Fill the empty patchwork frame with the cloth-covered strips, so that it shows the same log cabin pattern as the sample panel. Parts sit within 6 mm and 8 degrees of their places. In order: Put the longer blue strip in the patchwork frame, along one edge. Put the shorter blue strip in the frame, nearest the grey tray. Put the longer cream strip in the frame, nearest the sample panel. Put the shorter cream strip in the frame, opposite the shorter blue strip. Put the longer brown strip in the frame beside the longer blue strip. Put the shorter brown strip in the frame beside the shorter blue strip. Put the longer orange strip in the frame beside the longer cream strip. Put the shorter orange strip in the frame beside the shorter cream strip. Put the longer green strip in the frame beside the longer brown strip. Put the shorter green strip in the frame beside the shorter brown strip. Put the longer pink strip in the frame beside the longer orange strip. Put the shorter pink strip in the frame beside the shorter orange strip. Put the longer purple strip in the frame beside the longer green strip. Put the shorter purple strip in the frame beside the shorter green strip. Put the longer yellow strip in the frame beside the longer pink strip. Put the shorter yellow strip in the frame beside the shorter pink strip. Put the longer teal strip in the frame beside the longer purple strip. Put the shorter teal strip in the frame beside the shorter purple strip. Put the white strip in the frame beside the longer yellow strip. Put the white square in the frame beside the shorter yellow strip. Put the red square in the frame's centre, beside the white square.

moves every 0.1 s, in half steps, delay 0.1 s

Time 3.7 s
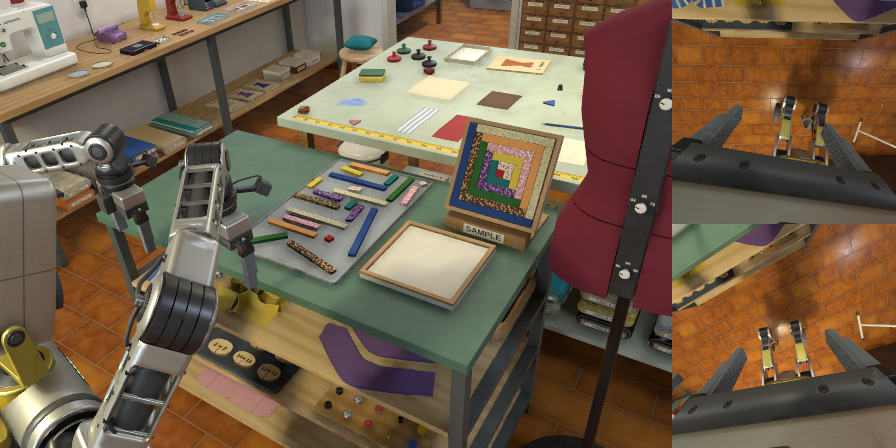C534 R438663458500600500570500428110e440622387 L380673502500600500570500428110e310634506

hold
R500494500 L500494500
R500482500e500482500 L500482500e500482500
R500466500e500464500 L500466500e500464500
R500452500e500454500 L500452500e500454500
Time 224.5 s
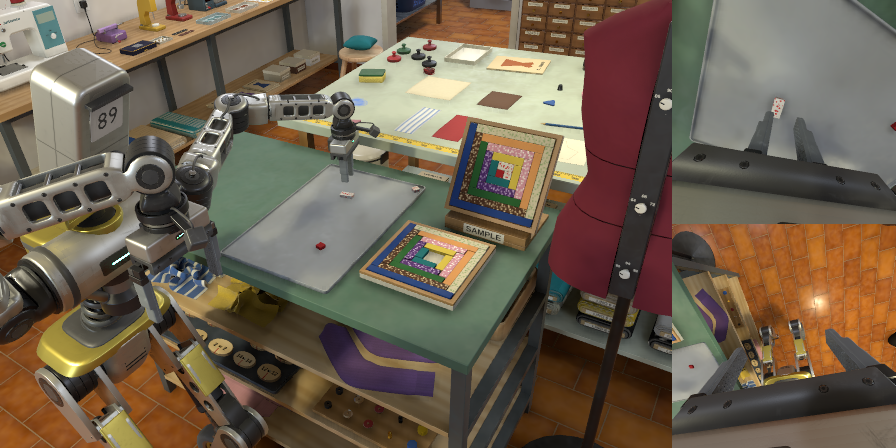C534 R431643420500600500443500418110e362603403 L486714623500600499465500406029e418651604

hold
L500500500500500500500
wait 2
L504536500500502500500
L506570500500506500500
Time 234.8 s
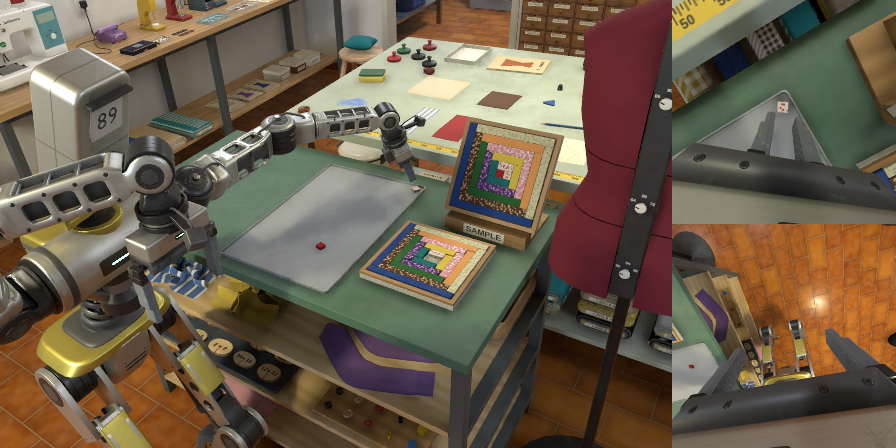C534 R431643420500600500443500418110e362603404 L533718625530594517527509404025e449663591

L516542511
L514544509500496500500
L508532506
L502516502
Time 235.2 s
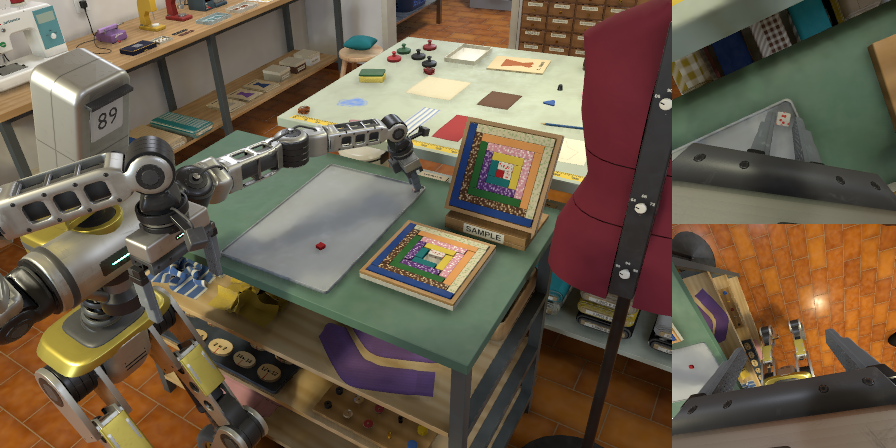C534 R431643420500600500443500418110e362603404 L536728628528594520535509407025e456670585

L500508502502500500474
hold
hold
hold
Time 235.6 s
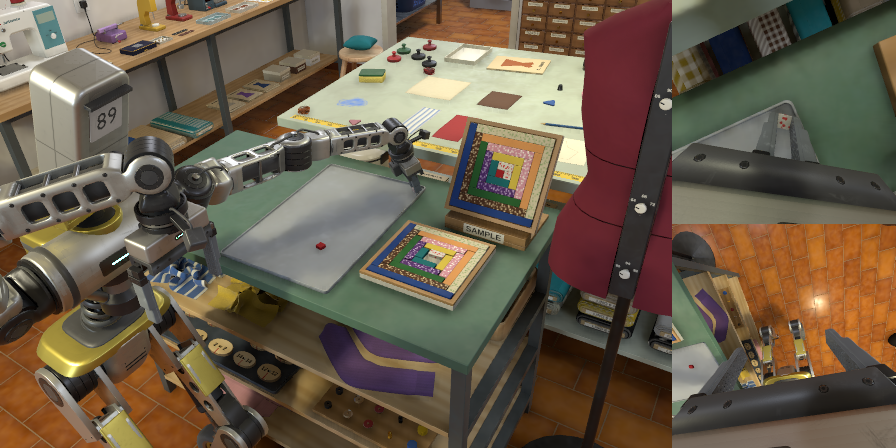C534 R431643419500600500443500418110e362603403 L536729628529594520535509407018e457671583

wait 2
L500494502
L498482500
L490474490
L477474477
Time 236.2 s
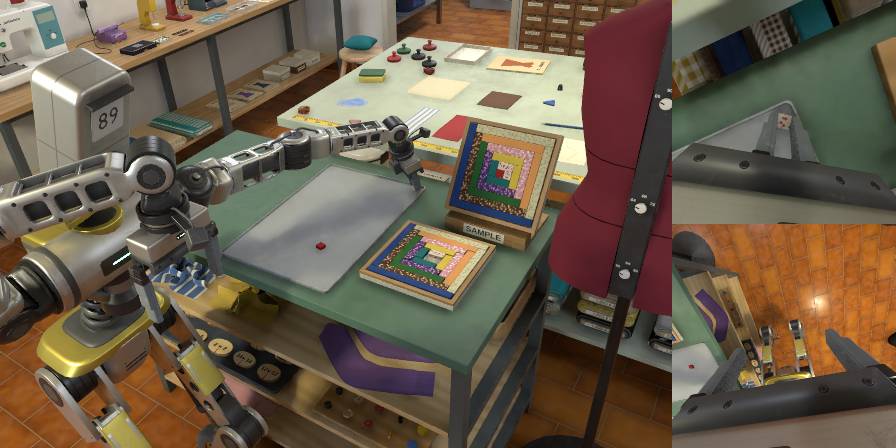C534 R431643420500600500443500418110e362603404 L536727628528594520535510407018e457670584

L466486466
L460496458
L456500456
L456502456
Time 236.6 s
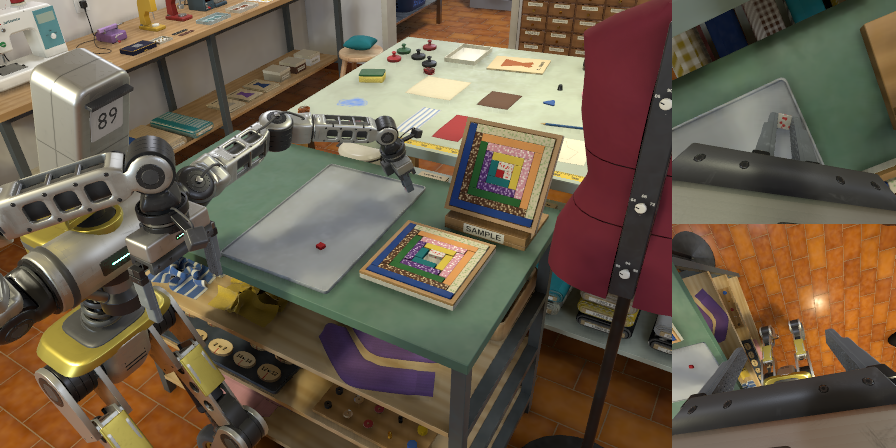C534 R431643420500600500443500418110e362603404 L529724620529594521535510407018e445660593

L462510462
L469518471
L483520483
L494520494
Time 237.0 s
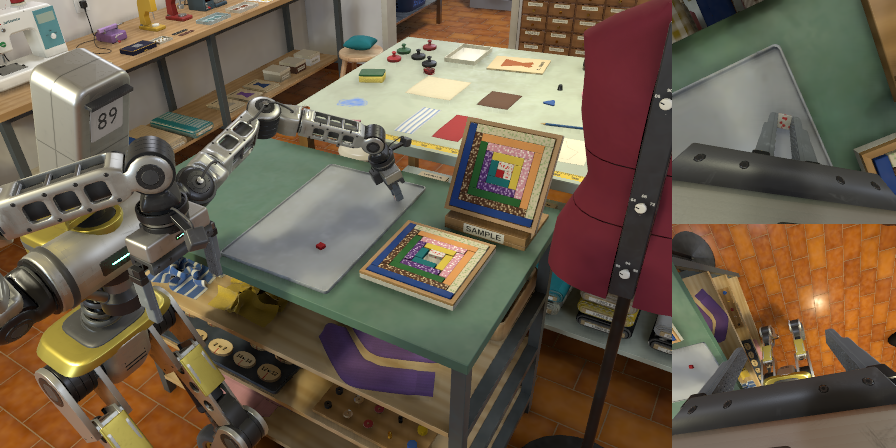C534 R431643420500600500443500418110e362603404 L522727613528594521535510407018e438652597

L500514500
L500506500500500500510
L500502500500500500508
L500500500500500502500
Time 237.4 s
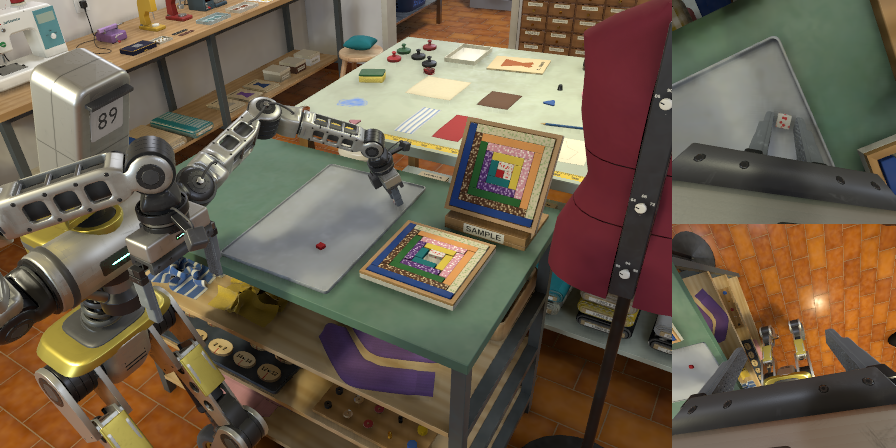C534 R431643420500600500443500418110e362603404 L521729612528594520535509407028e438653597

L502502500493500512500
L502502500485498521500
L502504500481498525500
L500502500481498525500
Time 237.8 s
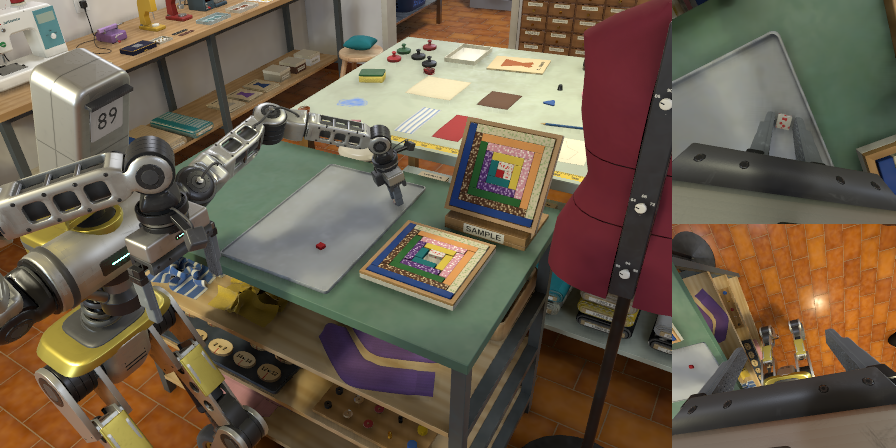C534 R431643420500600500443500418110e362603404 L522729613518597514535507407026e442656596

L500502500481500525500
L500502500483500523500
L498504498489498516500
hold
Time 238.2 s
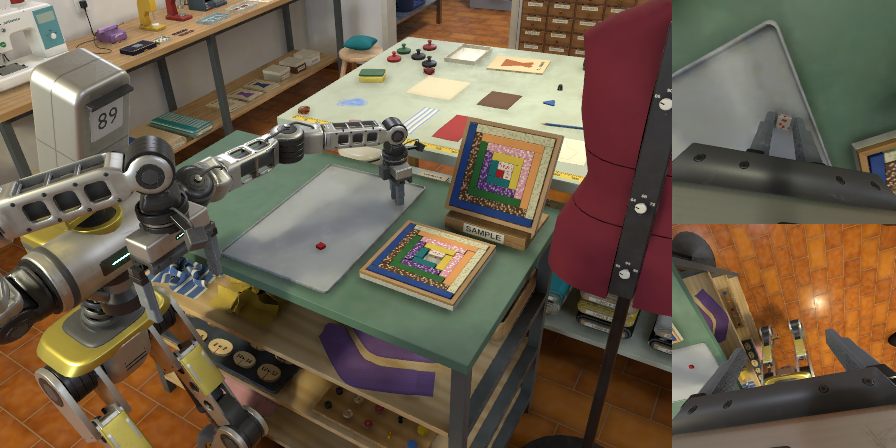C534 R431643420500600500443500418110e362603404 L522730612501600500535500406026e452667588

hold
L500500502500500500473
hold
hold
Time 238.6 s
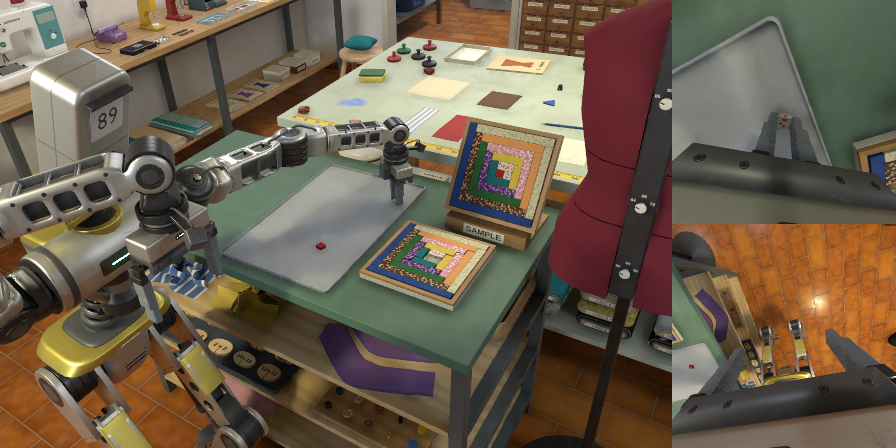C534 R431643420500600500443500418110e362603404 L521730613500600500536500407019e454669586

hold
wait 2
L500484500
L502466498
L503452488502498500500
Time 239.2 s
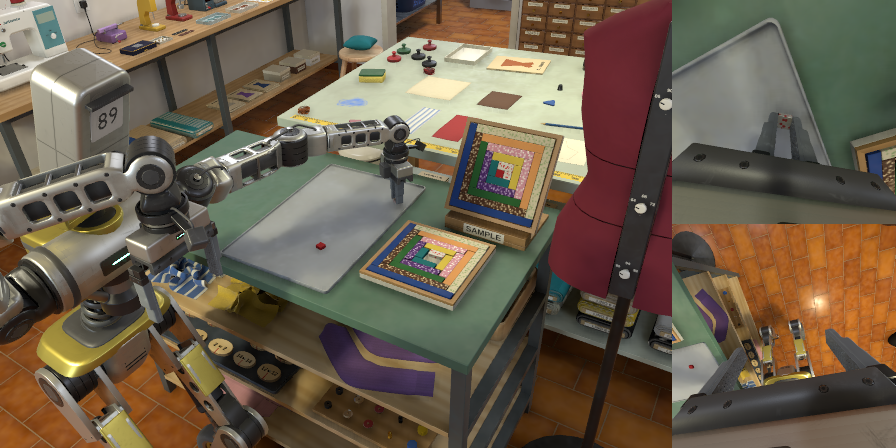C534 R431643420500600500443500418110e362603404 L521728613500600500536500407018e454669586

L505446472502494500500
L510442452500488500500
L513446433498482500500
L518466413500478500500
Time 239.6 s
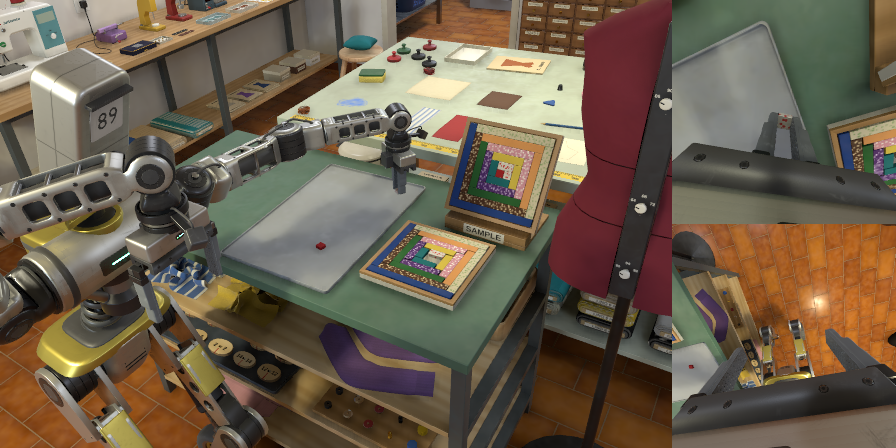C534 R431643420500600500443500418110e362603404 L523716605500600500542500409018e453666588

L519486403500476500500
L521496399498476500500
L521498399498474500500
L521498399500474500500
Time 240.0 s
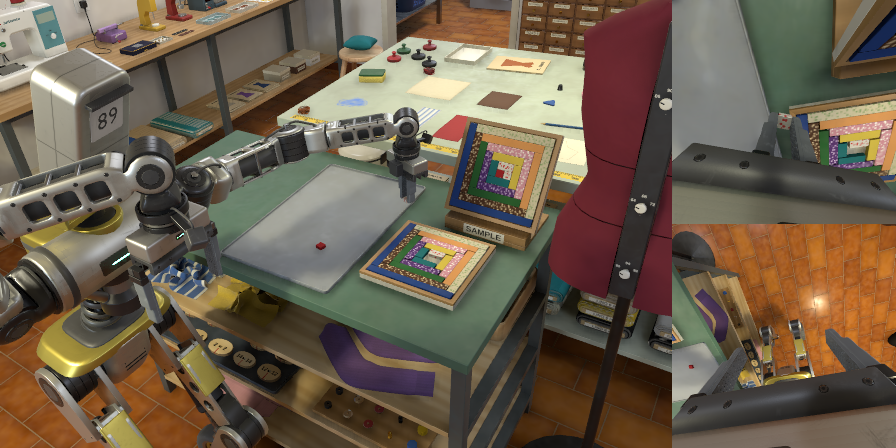C534 R431643420500600500443500418110e362603404 L527713585500600500557500418018e455667586

L521496399500476500500
L521496399498476500500
L521496399498474500500e536510456
L521496399500474500500e538506450
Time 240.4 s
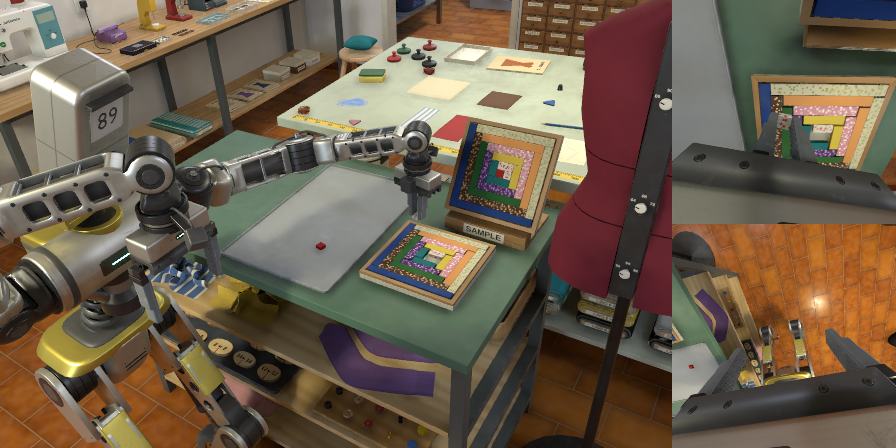C534 R431643420500600500443500418110e362603404 L532712563500600500571500430018e461670579

L521496403500476500500
L516498419500480500500
L513498439500484500500
L508498466
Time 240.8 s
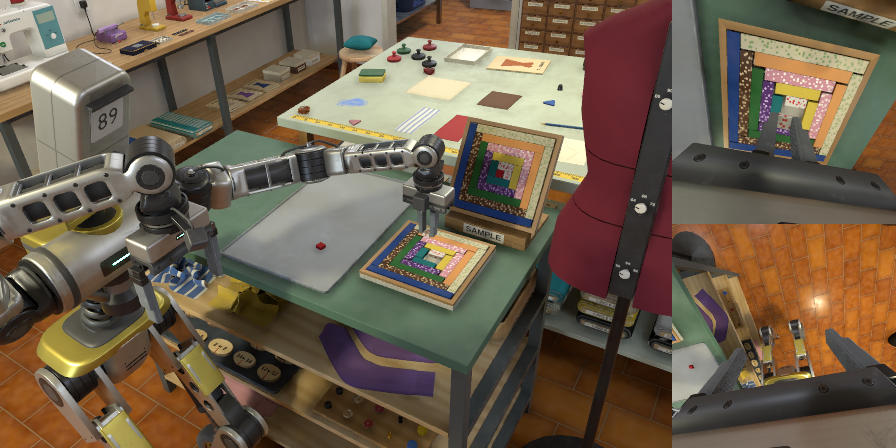C534 R431643419500600500443500418110e362603404 L536711544500600500582500442018e469672568

hold
hold
hold
hold
L512540491492500490500
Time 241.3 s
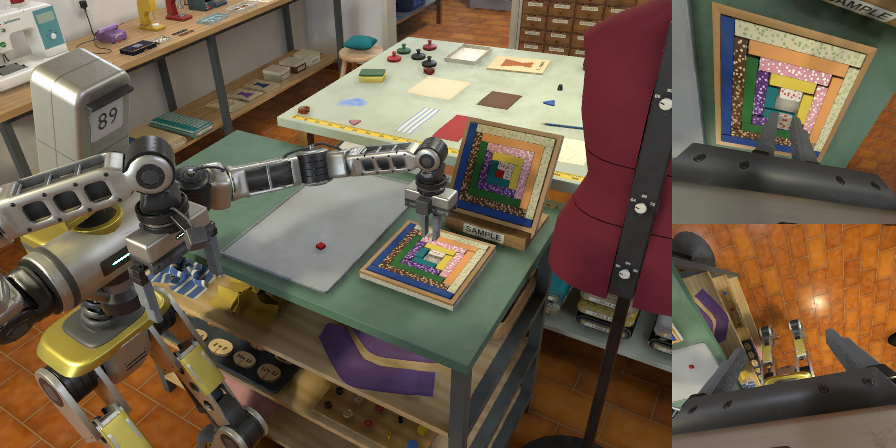C534 R431643420500600500443500418110e362603404 L536711541500600500583500444018e470672565

L523576483485500479500
L519576487489500483500
L508552494
L500528498
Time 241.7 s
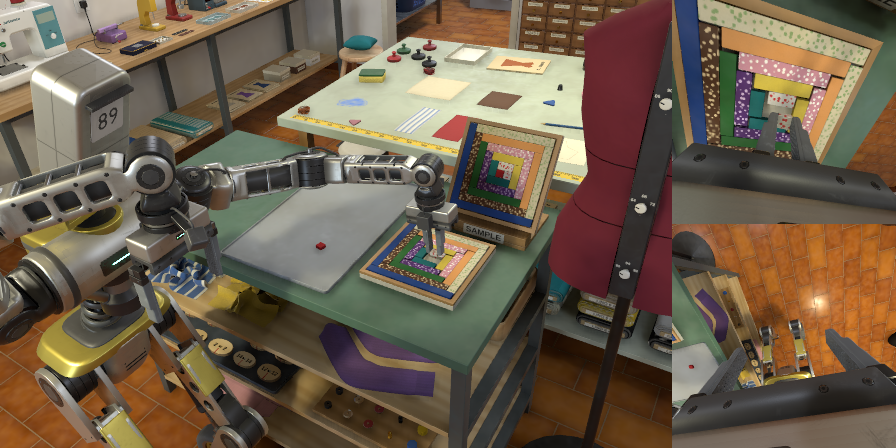C534 R431643420500600500443500418110e362603404 L539723539509599494582489444018e468676569

L500514500
hold
hold
hold
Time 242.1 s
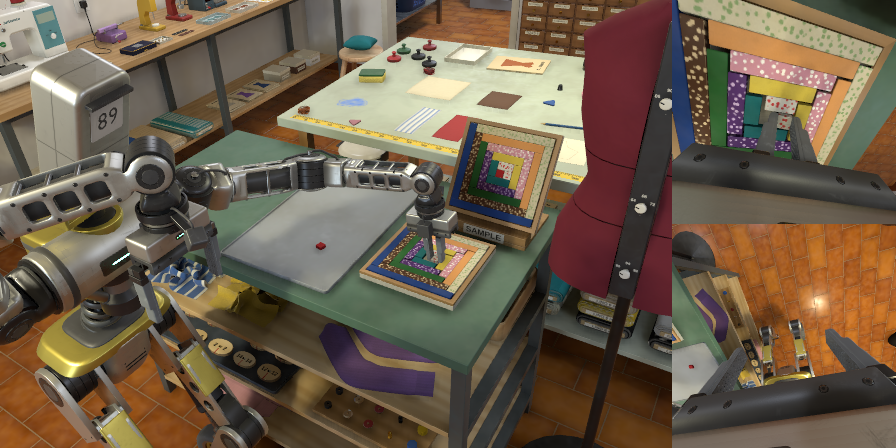C534 R431643420500600500443500418110e362603404 L540726539510599493582488444018e467678569

L500500500500500500511
hold
hold
hold
L504500496
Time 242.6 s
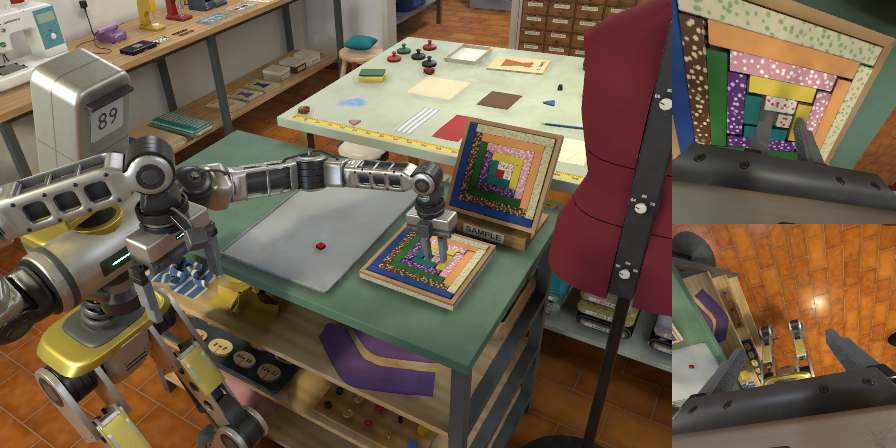C534 R431643420500600500443500418110e362603404 L540726539510599493582488444029e467678569

L510500492
L512500491
hold
hold
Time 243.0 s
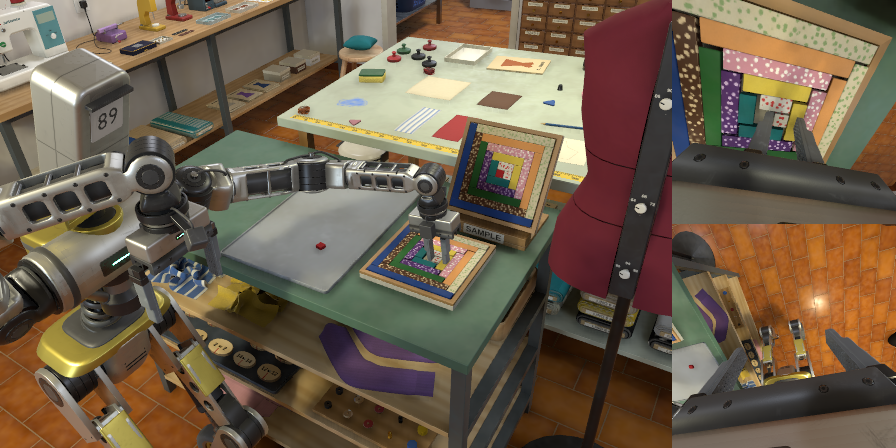C534 R431643419500600500443500418110e362603404 L541726538510599494582488444030e468678567

hold
L498500500
L496496502500500502500
L496484506508500510500
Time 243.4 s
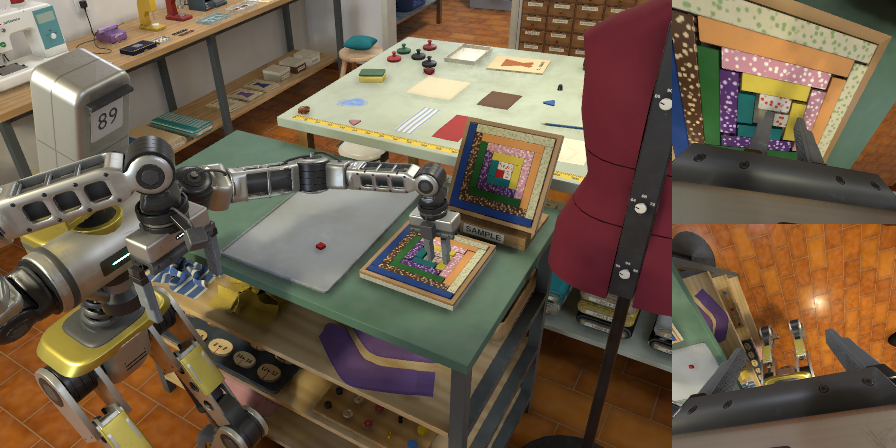C534 R431643420500600500443500418110e362603404 L541726538510599494582488444029e468678567

L492468506513500519500
L484454505511500515500
L471448511504500506500
L449450522500502502500
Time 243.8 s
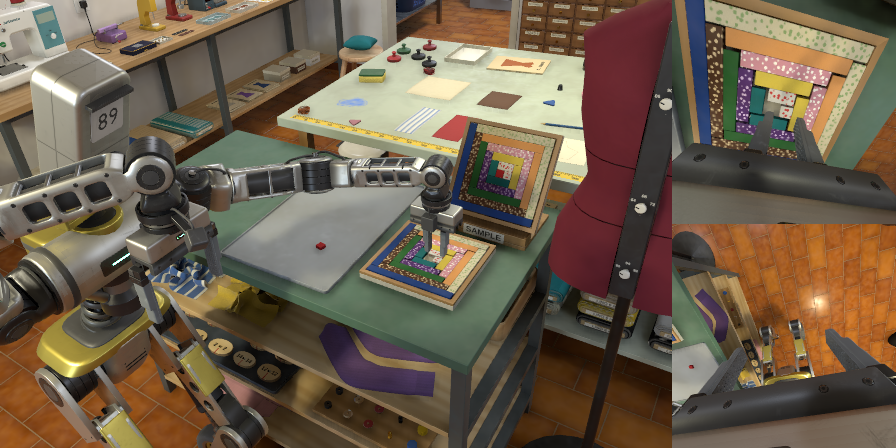C534 R431643419500600500443500418110e362603404 L538719539501600500583500444029e471675562

L431458527500504500500
L414478532500506500500
L404496536500506502500
L398504537500506502500
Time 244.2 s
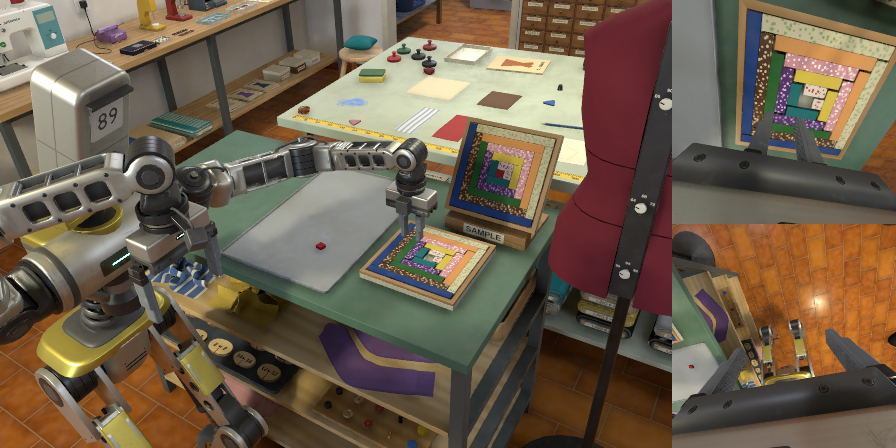C534 R431643419500600500443500418110e362603404 L523712545501600500581499441029e463672577

L396504535500506502500
L394504535498506502500
L396504535498506502500e407430556
L396504537498506502500e406440544
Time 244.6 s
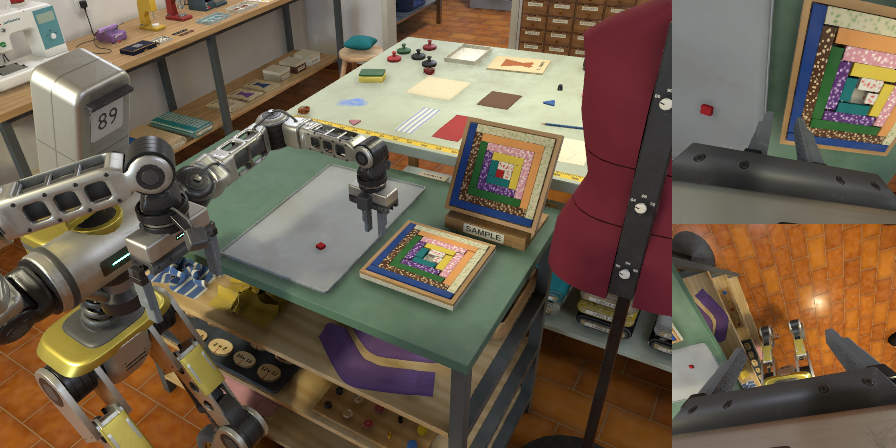C534 R431643419500600500443500418110e362603404 L501713553501600501578500438029e445659593

L396506535498506502500
L396506537500506502500
L400504535500506502500
L417504530500506502500
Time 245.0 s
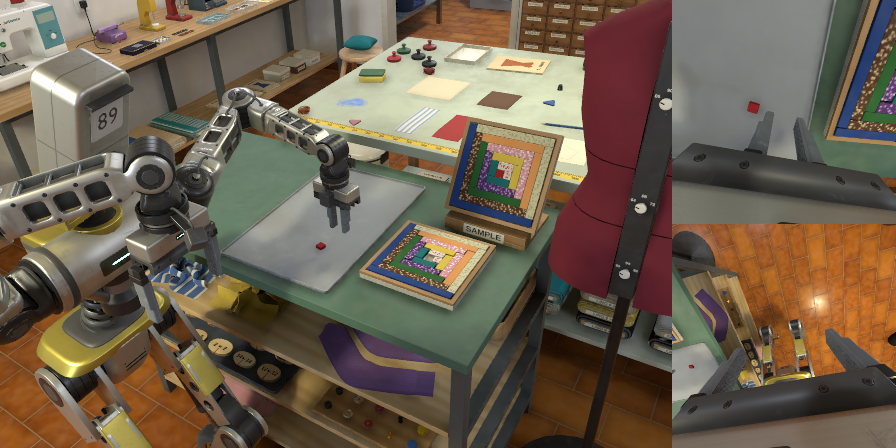C534 R431643420500600500443500418110e362603404 L479714560500600501575500434029e425647601

L439502521
L467502511
L488502503
hold
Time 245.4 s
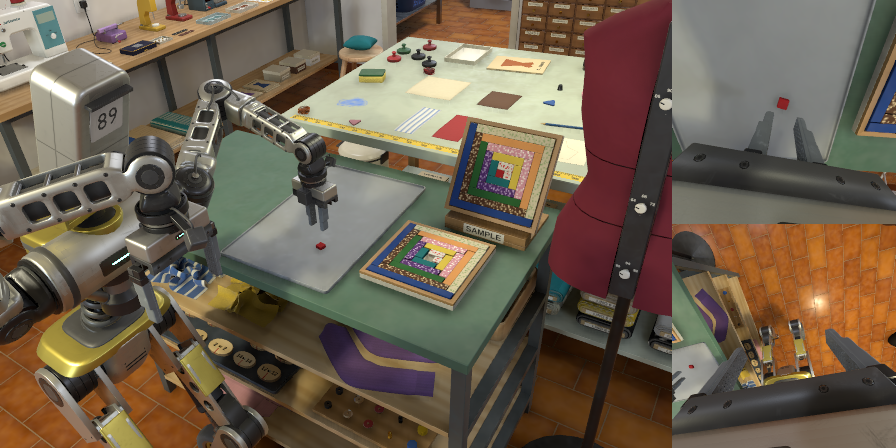C534 R431643420500600500443500418110e362603404 L468714564500600500574500433029e411641602

hold
hold
L500534502500510500500
L500568504500518500500e518514503
L500574504500514500500e522516503
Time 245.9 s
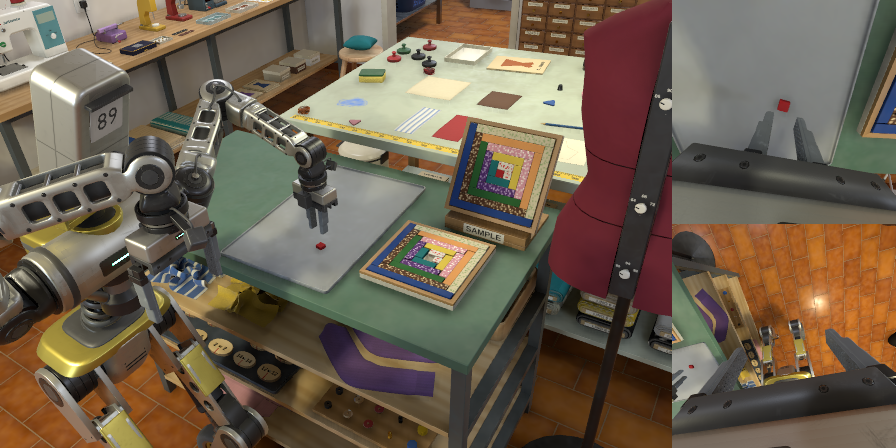C534 R431643419500600500443500418110e362603404 L468719564500600500571501429029e411641602

L502558502
L500534500
L500516498
L500504500
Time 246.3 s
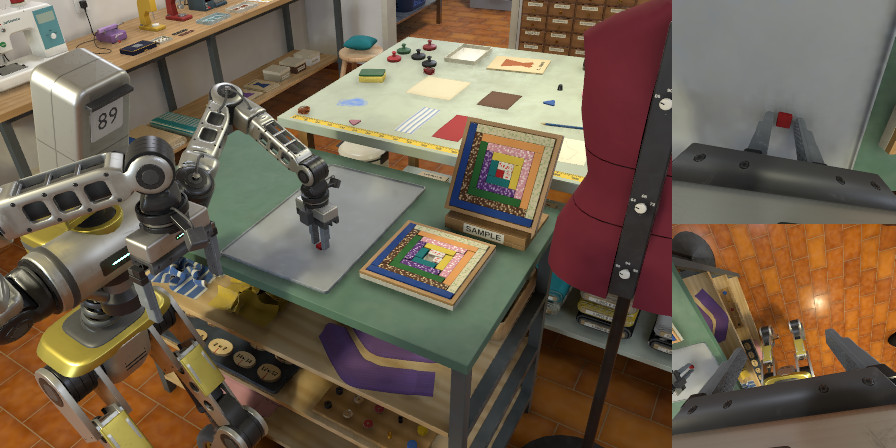C534 R431643420500600500443500418110e362603404 L468730565500600500568501426029e416644602

hold
hold
L500500500498500500471
hold
L500500500500500500500
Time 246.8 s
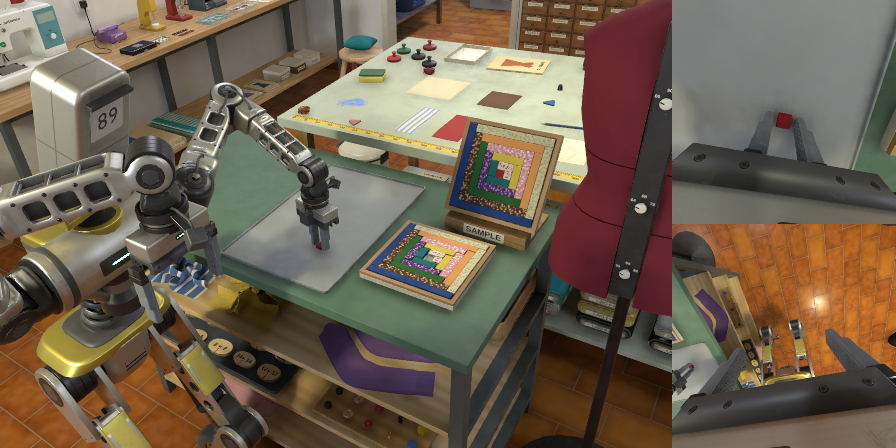C534 R431643419500600500443500418110e362603404 L468730565500600500568500426025e416644602

hold
hold
hold
L500482500
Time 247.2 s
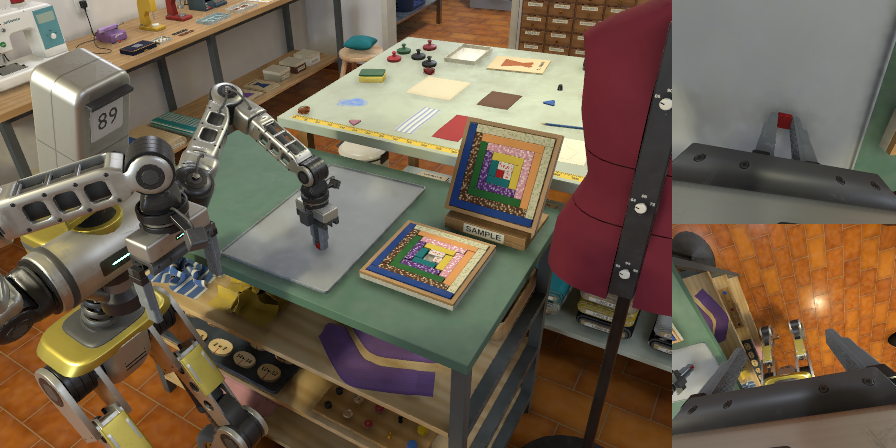C534 R431643420500600500443500418110e362603404 L468730565500600500568500426018e416644602

L502466500
L512452497
L524446491500498500500
L547444484500496500500
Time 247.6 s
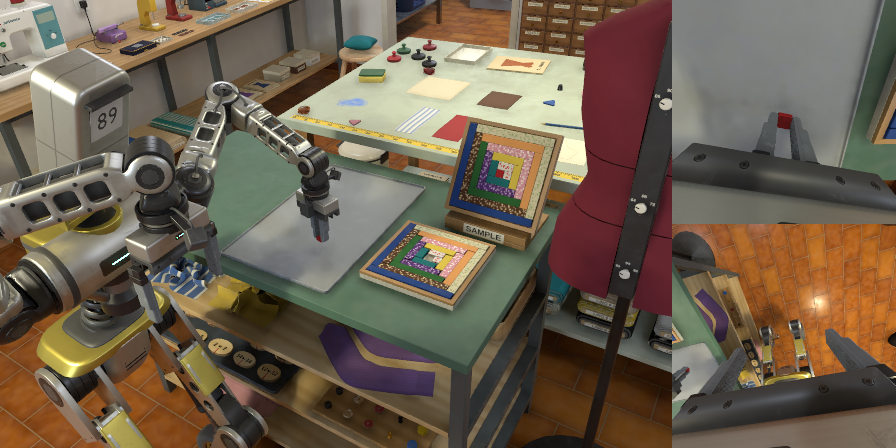C534 R431643420500600500443500418110e362603404 L470722564500600500568500427018e414643602

L565448477500494500500
L581468472500492500500
L592486468500490500500
L596496468500490500500
